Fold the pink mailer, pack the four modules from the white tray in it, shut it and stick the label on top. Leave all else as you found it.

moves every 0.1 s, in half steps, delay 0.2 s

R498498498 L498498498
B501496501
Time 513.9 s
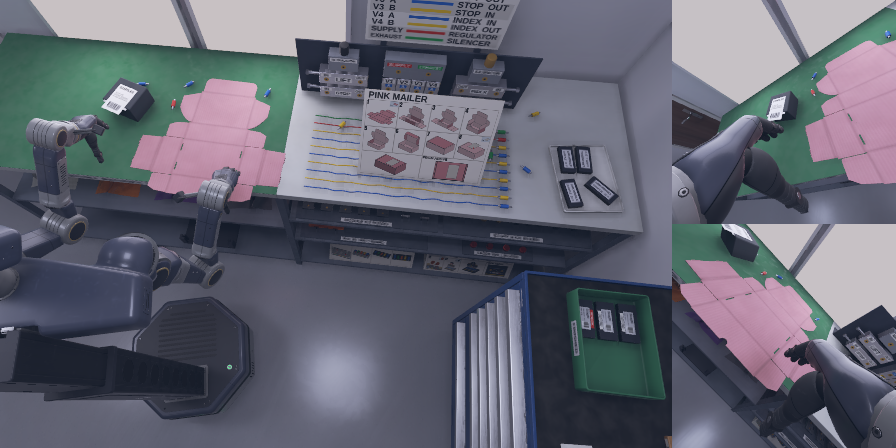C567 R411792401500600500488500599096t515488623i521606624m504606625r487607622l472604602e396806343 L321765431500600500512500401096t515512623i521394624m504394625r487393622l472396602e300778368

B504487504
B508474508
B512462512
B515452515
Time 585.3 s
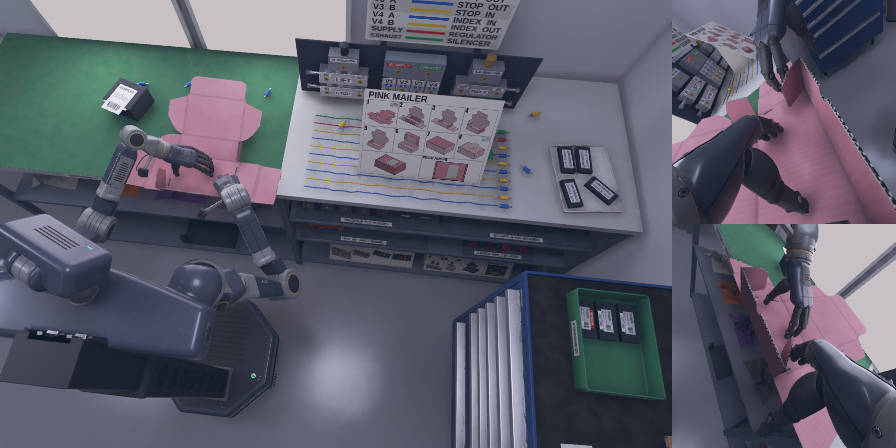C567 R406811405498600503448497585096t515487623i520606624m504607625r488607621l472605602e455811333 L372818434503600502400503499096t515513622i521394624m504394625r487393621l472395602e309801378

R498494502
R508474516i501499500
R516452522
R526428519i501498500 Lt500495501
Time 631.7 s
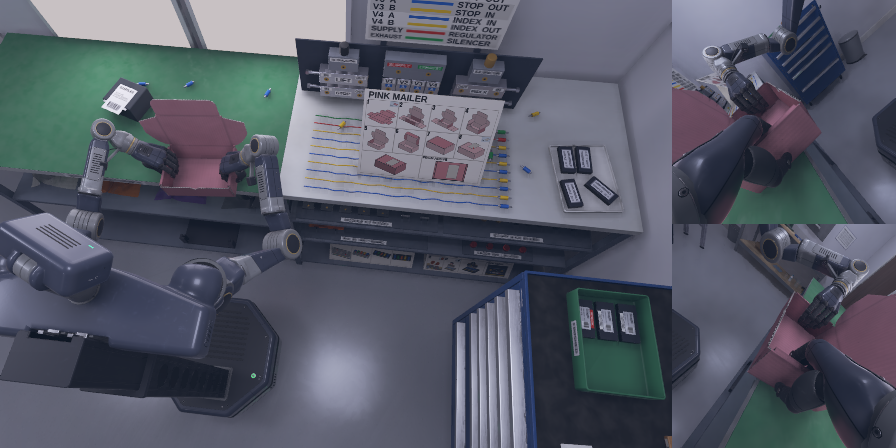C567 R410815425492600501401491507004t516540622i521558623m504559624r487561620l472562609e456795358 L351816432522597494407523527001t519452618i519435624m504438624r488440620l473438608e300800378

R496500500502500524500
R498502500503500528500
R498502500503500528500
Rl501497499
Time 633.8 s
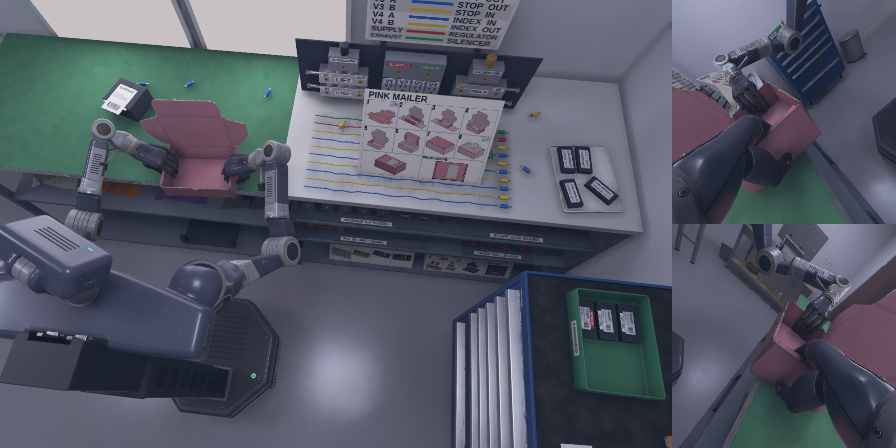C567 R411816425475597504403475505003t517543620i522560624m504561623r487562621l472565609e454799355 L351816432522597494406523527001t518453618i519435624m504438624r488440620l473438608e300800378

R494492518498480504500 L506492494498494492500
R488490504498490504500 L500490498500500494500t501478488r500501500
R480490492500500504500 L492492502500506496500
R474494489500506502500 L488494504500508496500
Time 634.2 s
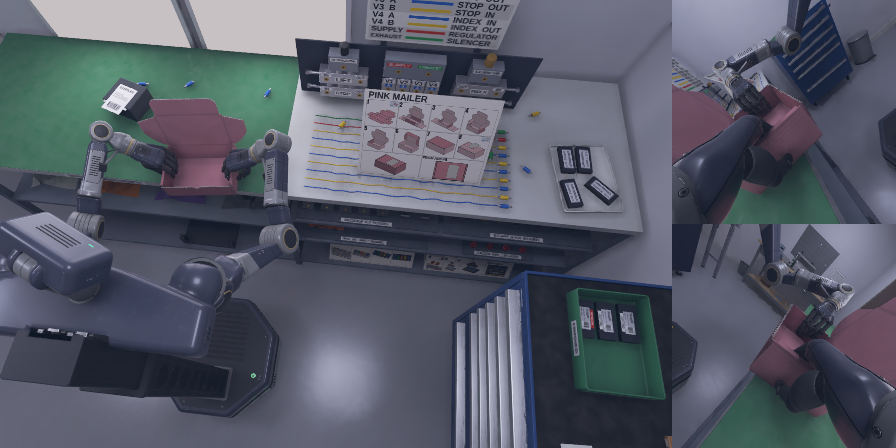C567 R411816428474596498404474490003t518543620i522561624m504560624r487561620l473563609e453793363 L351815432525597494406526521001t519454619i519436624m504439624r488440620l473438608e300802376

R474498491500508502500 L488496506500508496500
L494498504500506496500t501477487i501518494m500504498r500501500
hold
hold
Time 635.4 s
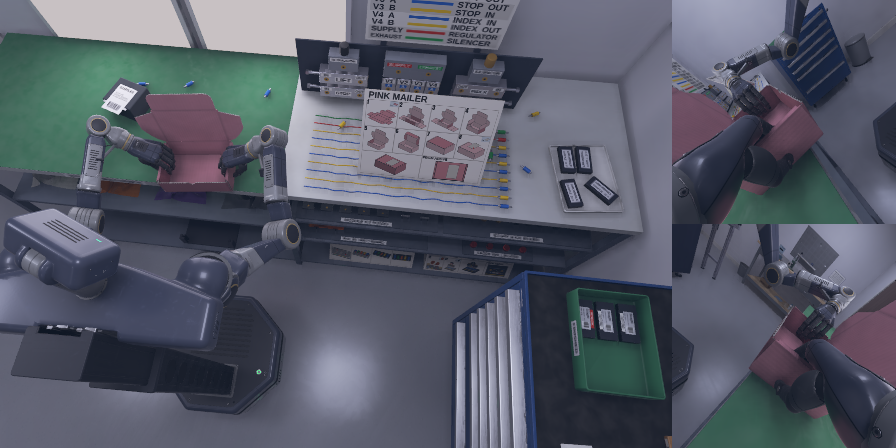C567 R409814432474596497404474491003t518542620i522561624m504560624r487560620l473562609e458794368 L350814436526596493406527523002t520455620i521436625m504439624r488441620l473438608e304799380

B533451534
B530454532
B526460527
B520469521
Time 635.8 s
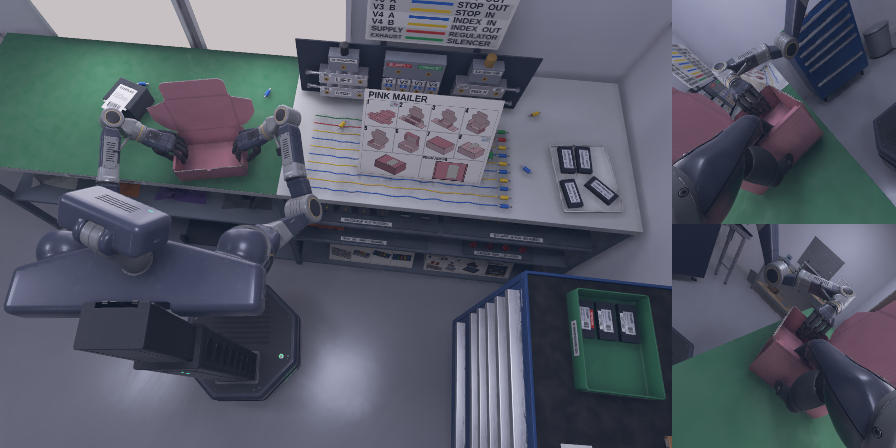C567 R419815448473596494406473481003t518542620i522561624m504560624r487560620l473562609e472794389 L360815447526597495404526514001t520455620i521436625m504439624r488442620l473438608e318799386

B513480514
hold
hold
hold
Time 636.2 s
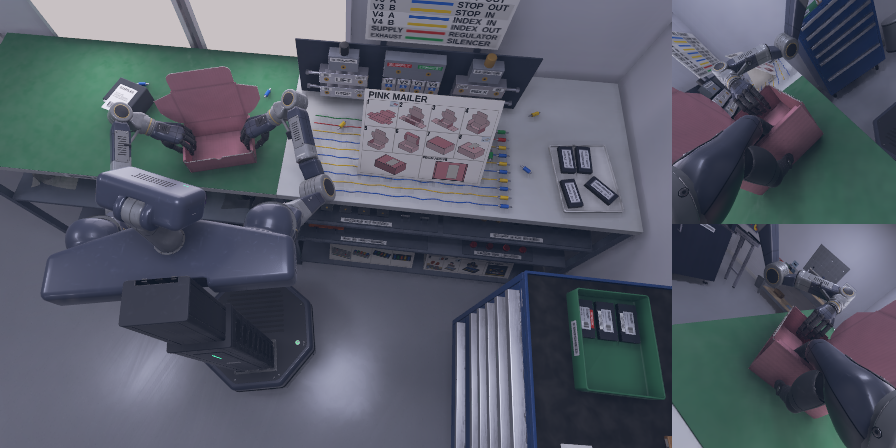C567 R425815459474596492407473475003t518542620i522561624m504560624r487560620l473562609e481795403 L365815454526597497404526508001t520455620i521436625m504439624r488442620l473438608e327799390

hold
hold
hold
hold
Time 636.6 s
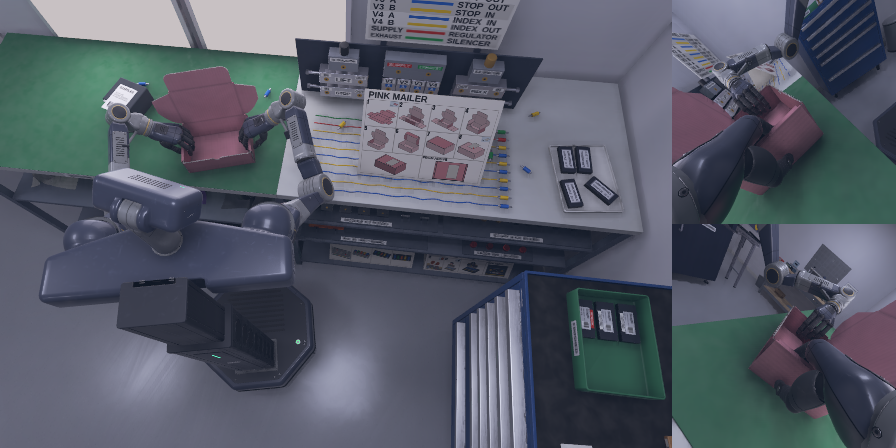C567 R423814459474596493407473475003t518542620i522561624m504560624r487560620l473562609e481795403 L364814453526596497404527508001t520455620i521436625m504439624r488442620l473438608e327799390

hold
hold
hold
R494506496502500498500 L512496498502502496500t498481490i499513495m501502499r500501500
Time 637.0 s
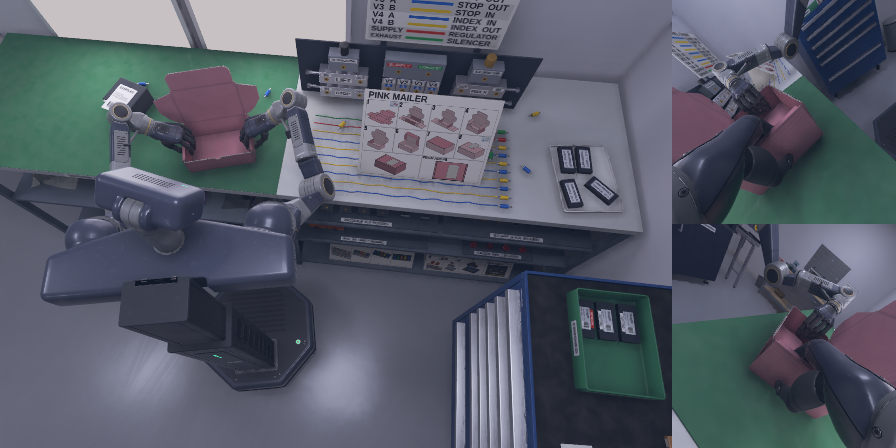C567 R424815459474596493407473475003t518542620i522561624m504560624r487560620l473562609e481795403 L364815454526596497404526508001t520455620i521436625m504439624r488442620l473438608e327799390

R494514494502500496500 L518496498504502494500t499493497i500505499m500501500
R492518492502500494500 Lt500501500i500499500m500499500r500499500l500499500
R490518492504500494500t501527485r500500501l500499500 L512490496502500494500t500500499i501497500m499497500r500497500l500498500
R490526492502500492500 L508464496502490490500t500499498i500495500m500495500r500495500l500496500
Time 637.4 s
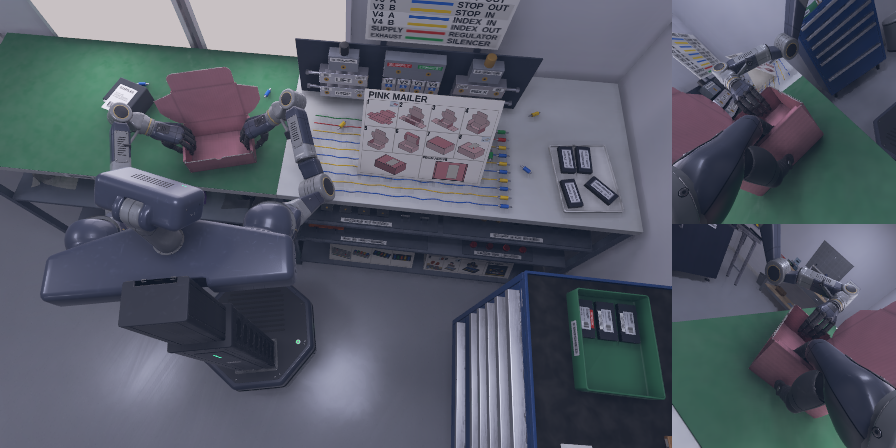C567 R424816459476597494406475475003t518542620i522561624m504560624r487560620l473562609e481795403 L365814454527596498404527508003t520457620i520437624m504439624r488442620l473438608e327799390

R490530492502500492500t502526487r501498500 L504434496502478486500t500497498m500497500l500496500
R488532492r501496499 L500420494500474484500i500500501r500497500
R490530492498498496500 L498424494500474486500t500495498i500501500
R492530494 L498452498500484492500t500494498i500502500
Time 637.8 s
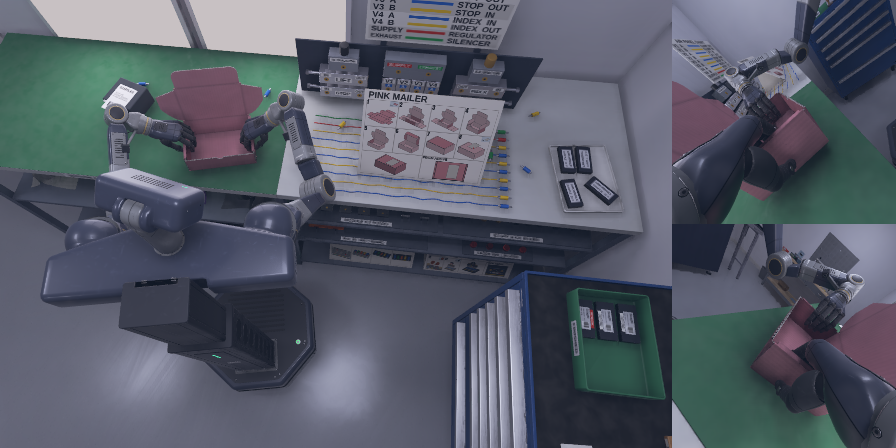C567 R424816459480598497405480475003t517543620i522561624m504560623r487560621l473561609e481795403 L367807453532595501405532501013t520463621i521433625m504436624r488438620l473434608e328801389

L500482500500494496500
Lt500495498
L500500500
hold
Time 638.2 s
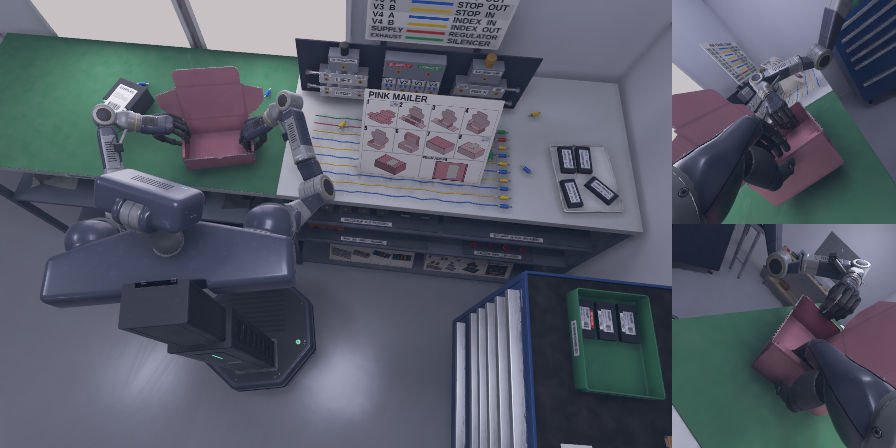C567 R424817459481598497405480475003t517543620i522561624m504560623r488559621l473561609e481795403 L367796452538592505408538490010t520460620i521435625m504435624r488437620l472433608e328801388

L496498498498498498500t500504500i500496500m500496500r500495501l500495500
L476492492486484488500t498513503i500494500m500494501r500492501l500493501
L452484487472468477500t496516504i500496500m500495501r499494501l500495501
L438480483465460471500t496519504i500492500m500491501r499491500l500492500
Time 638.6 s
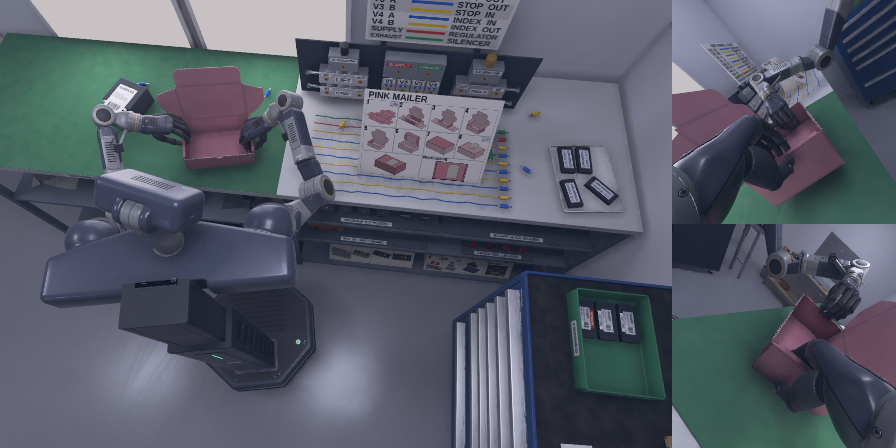C567 R424817459480598497405480475003t517543620i522561624m504560623r488559621l473561609e481795403 L367796452539592505409539489010t519460620i521434625m504435624r488436620l472432608e327802388

L440480483465458471500t497510502i500496501m500496501r499496500l500497500
L444482487465458471500t499512501i500490501m500490501r500490500l500491500
L450484493465460471500t500504500i500498500m500498500r500497500l500497500
L462486511465460473500t500508500i500493500m500493500r500493500l500493500
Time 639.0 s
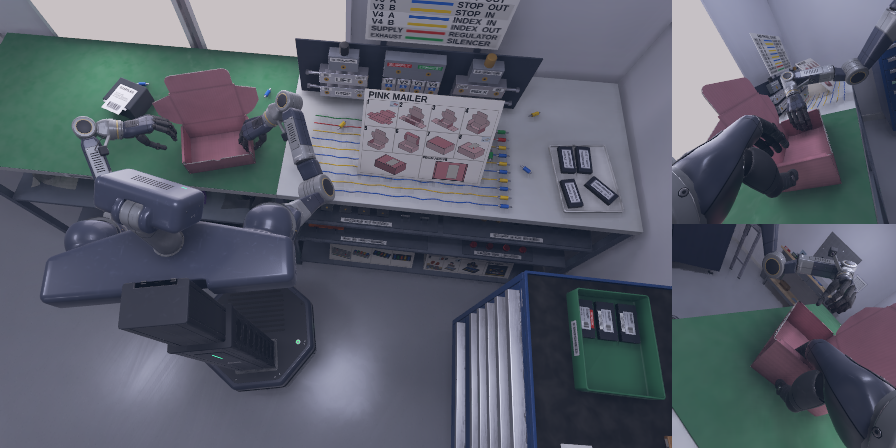C567 R423817459481598497405480474002t518544620i522562624m504561623r488560621l473562609e481795403 L356792448556583498425549455038t515479624i521426625m504426625r487426621l472424609e326806382

L474488525465460473500t500503500i500498500m500498500r500498500l500498500
L479490532467460471500t500506500i500494500m500494500r500494500l500495500
L481490532467460471500t500503500i500498500m500497500r500497500l500498500
L483488532465460473500t500505500i500496500m500496500r500495500l501498500
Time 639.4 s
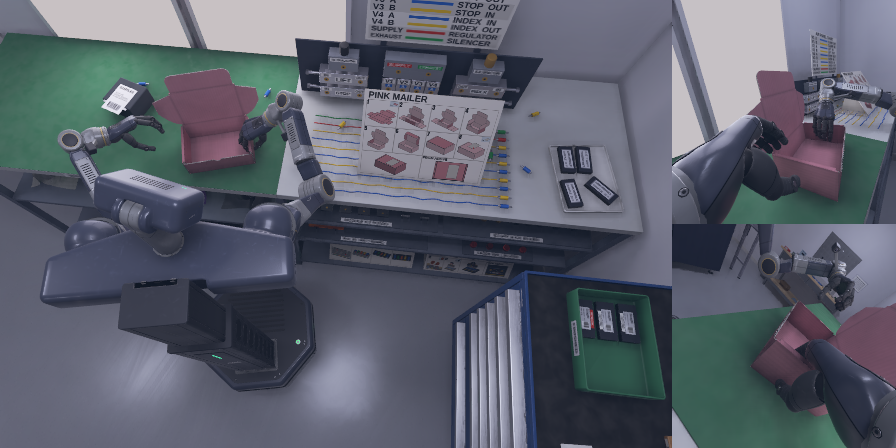C567 R423817459481598497405480474002t518544620i522562624m504561623r488560621l473562609e481795403 L348788450573568498455546424051t515486624i521420626m504420625r487419621l472417609e326809377

L483490532465460473500m500497500l500497500
L481490530465460471500t500504500i500496500m500497500r500497500l501499500
L483490530465458471500t500503500i500497500m500497500r500497500l500496500
L489490530467458473500t500503500i500497500m500497500
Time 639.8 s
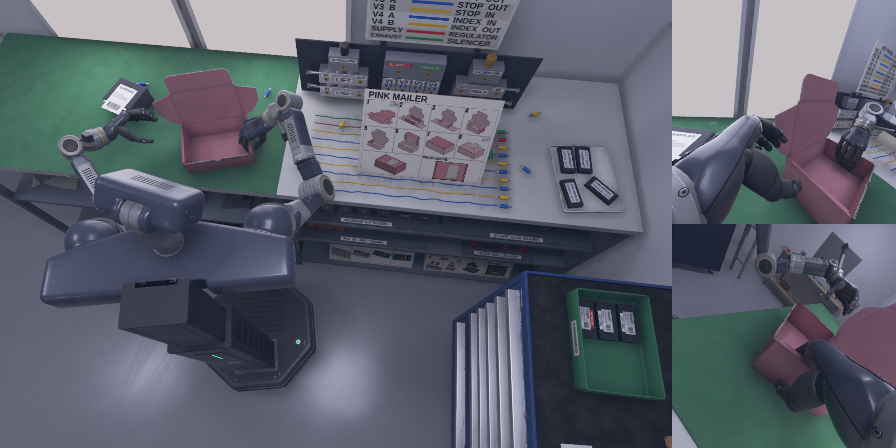C567 R423817459481598497405480474002t518544620i522562624m504561623r488560621l473562609e481795403 L344785458585552507489530405060t515491624i521416626m504416625r487415621l473414609e329811375

L497490528469464475500
L525494526482478482500l500499500
L554496525494492494500
L572500523
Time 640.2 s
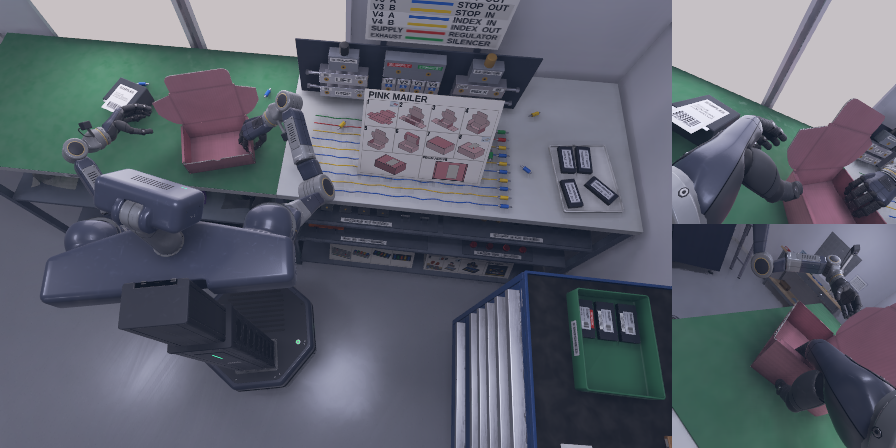C567 R423817459481598497405480474002t518544620i522562624m504561623r488560621l473562609e481795403 L342782465590537522522505403066t515494624i521412626m504412625r487412621l473410609e332813374

L572500517500498500500e516506496
L546498491500492500500
L519496464500486500500
L513498454500478500500
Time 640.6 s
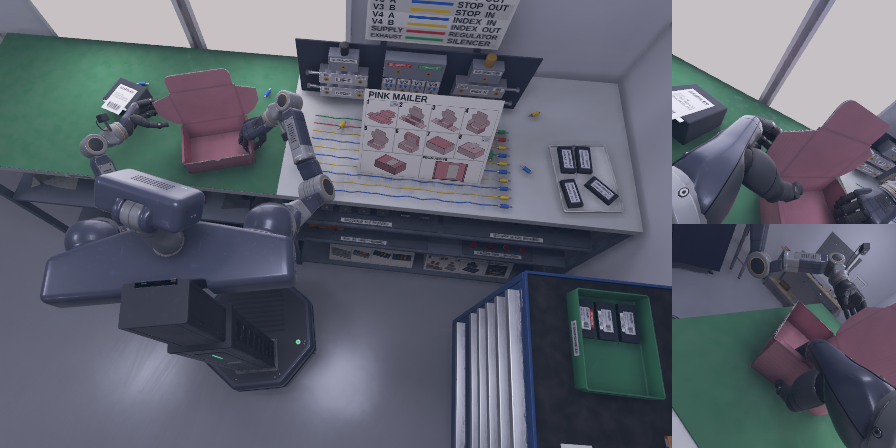C567 R423817459481598496405480474002t518544620i522562624m504561623r488560621l473562609e481795403 L356782469590535525526501403067t515494624i521412626m504412625r487412621l473409609e336814374

L519500458500470500500
L527500463500468500500
L531502471500468500500
L536502481498468500500
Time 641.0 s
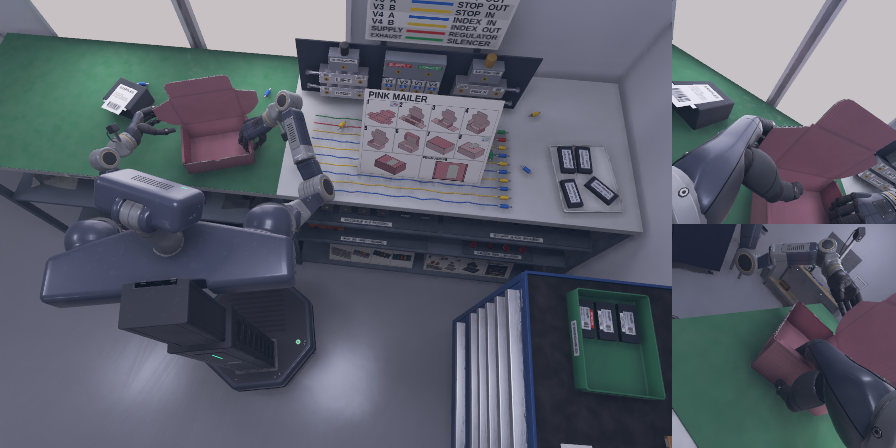C567 R423817459481598496405480474002t517544620i522562624m504561623r488561621l473562609e481795403 L360781462585535539542501409068t515494624i521412626m504411625r487411621l473409609e341820363

L540500487498468500500m500502500
L544500495498470500500
L546500503498470498500i501502500m500503500r501503501
L550500513500470498500m500504500
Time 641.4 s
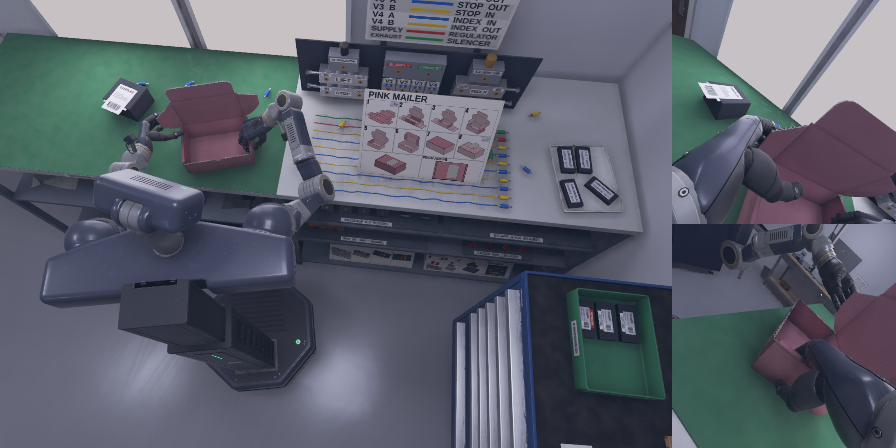C567 R423817458481598496405480474002t517544620i522562624m504561623r488561621l473562609e481795403 L365781458572535560564502423069t515494624i521410625m504410625r487410621l472409609e347823354

L552500519500472500500i500504500
L552502525498482500500i500506500m500504500
L549502527i499507500r499499500
L534506519i499508500m500504500
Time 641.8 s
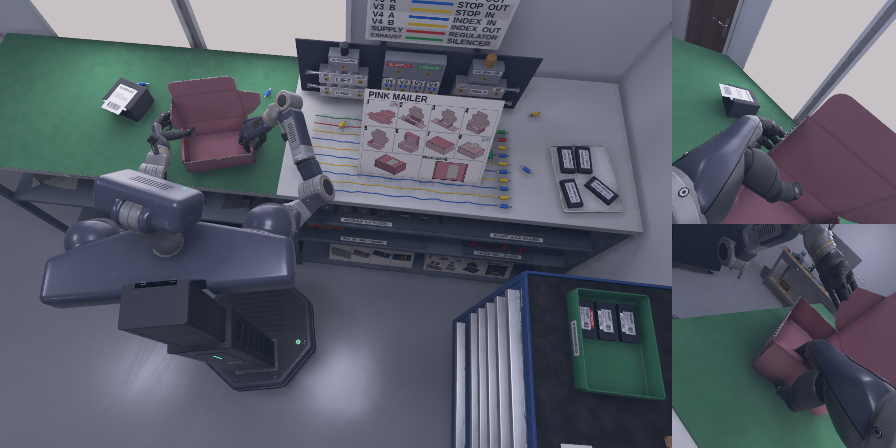C567 R423817458481598497405480474003t517544620i522562624m504561623r488560621l473562609e481795403 L373779460556534576580502440070t515495624i522408625m504410625r488412622l473409609e351822356

L516508508498506502500t500502500i499504500m500501500r499497500l500498499
L504510494502522512500i499504501
L498512482506538524500t500503500i499502501m500497501r500496500l500497499
L494512476511546530500t500503500i499501501m500495500l499496498
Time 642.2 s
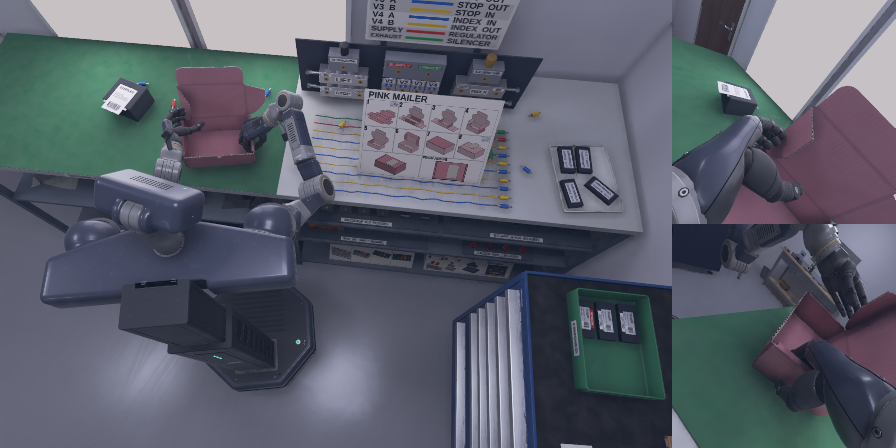C567 R423817459480598497405480474003t517543620i522562624m504561623r488560621l473561609e481795403 L379779463553534577582503442068t515495624i521410625m504413625r487411622l473409609e352821360

L494510476513548530500t500503500i500501501m500495500r500497499l499495498
L494508476513548530500t500504500i500499501m500495500r500497499l499496498
L493506474513546530500i501498501m500496500r500497500l499495498
L495506472513546530500t500504500i501496500m500496500r500496500l499494498
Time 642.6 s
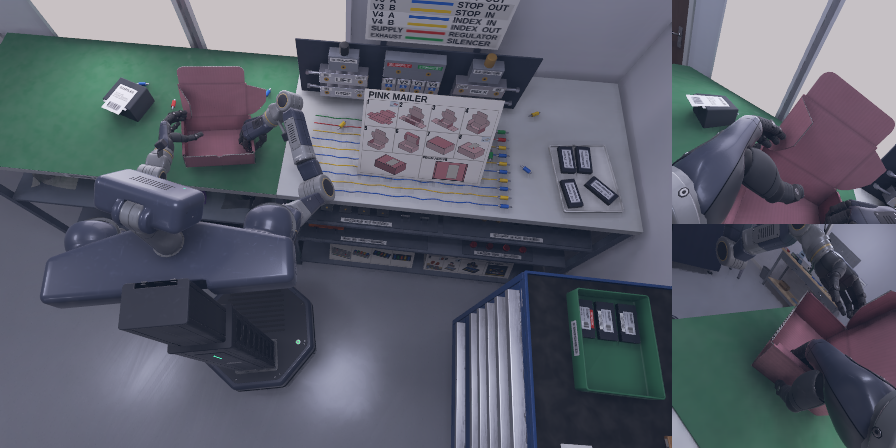C567 R423817459480598497405480474003t517543620i522561624m504561623r488560621l473561609e481795403 L379781457567542561558522422074t515498624i520408625m504409625r487408622l473408608e349823352

L497506474515548530500t500504500i501495500m500496500r500496500l500494497
L497506474515548530500t500504500i501494499m500496500r500496500l500495498
L497506474513548530500t500504500i501494499m500496500r500496500l500496498
L500506478511546532500t500503500m500495500r500496500
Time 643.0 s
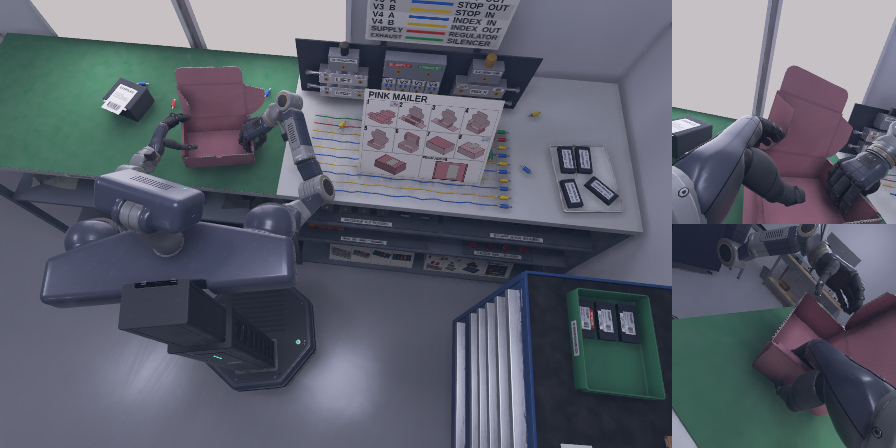C567 R423817458480598496405480474003t518543620i522562624m504561623r488560621l473561609e481795403 L378783451574553542522539411084t515503624i521404626m504404625r487403622l472403606e346823352

L504506486511544532500t500503500r500496500l500498499
L514508498509542536500
L524510510505538542500t500502500i500499500m500498500r500498500l501498499
L530510517503536544500
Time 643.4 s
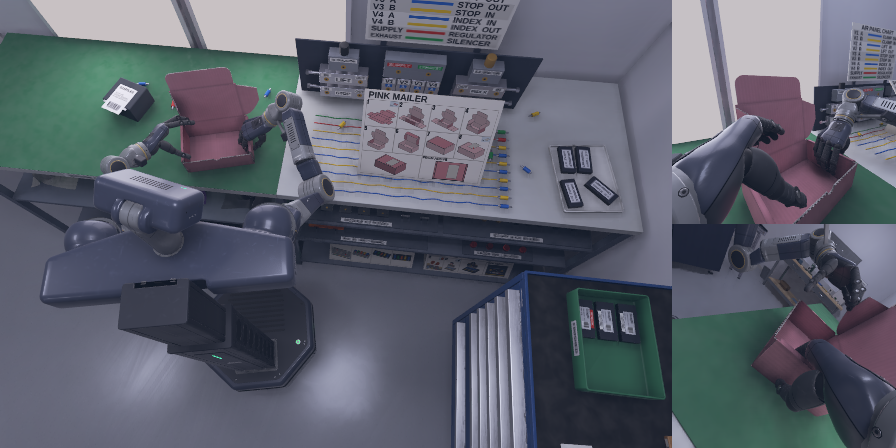C567 R423817458480598496405480474002t518545620i522562624m504561623r488561621l473562609e481795403 L377785446571567522482548414094t515508624i521398625m504399626r487398622l472399604e340820360

L530512521503534544500t500502500i500498500m500498500r500498500l500498499
L532512521505534544500
L532512521505534544500t500502500m500498500r501498500e479446570
L532512519505534544500
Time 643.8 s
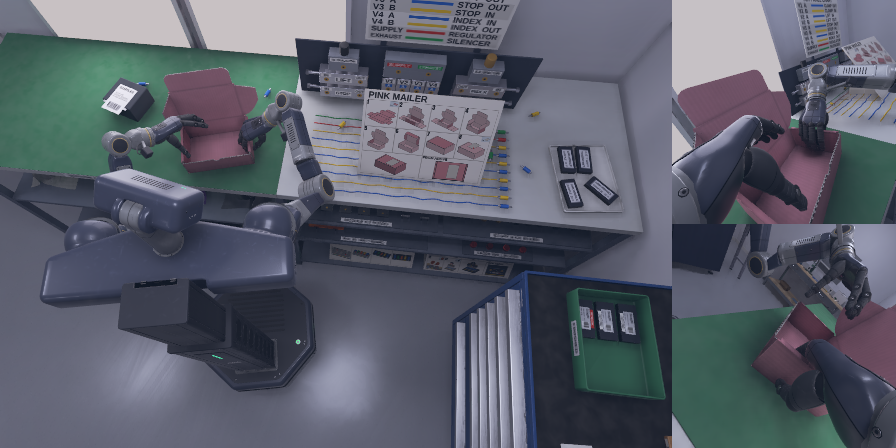C567 R423817458480598496405480474002t518545620i522563624m504561623r488561621l473562609e481795403 L383788448550586507445538426096t515510624i522397625m504397626r487396622l472397603e334812376

L532514519505532544500t501502500i499499500m500498500r500498500l500499499
L532514519505532544500r500499500
L530514517503532540500
L518508510502520524500
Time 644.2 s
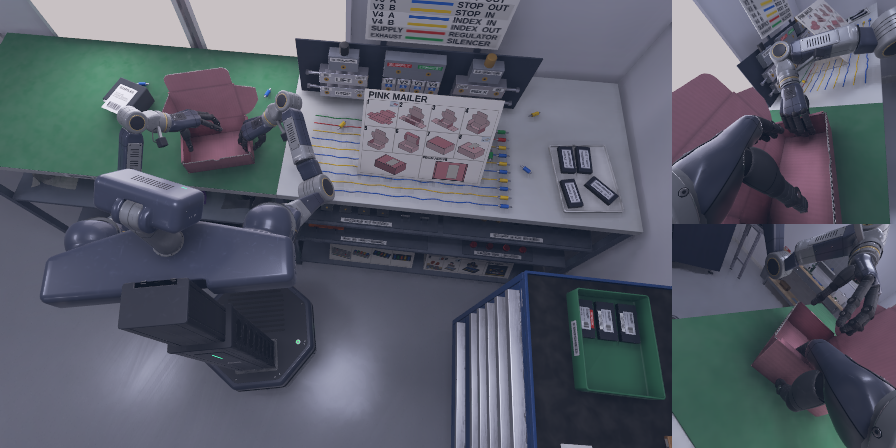C567 R423817458481598496405480474002t518545620i522563624m504561623r488561621l473562609e481795403 L389791452520598501418517445096t515512623i521395625m504395626r488394622l472397603e331800391

L506502502502506508500
L500500500
hold
hold
